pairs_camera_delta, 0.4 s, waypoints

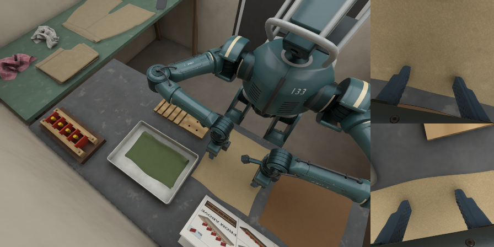R 134 115 793, 4 49 87, 57 -73 38, 67. L 292 216 730, 4 49 87, 58 -72 38, 65. Base. Camera 1576, -4 -49 -87

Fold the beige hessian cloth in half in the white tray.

R: position x=+1 y=+5 z=+10 | L: position x=+0 y=+5 z=+9 rotation rx=+0.0 ry=-0.1 rz=+0.0 | base forward=+0 left=+0 turn_left=+0.0
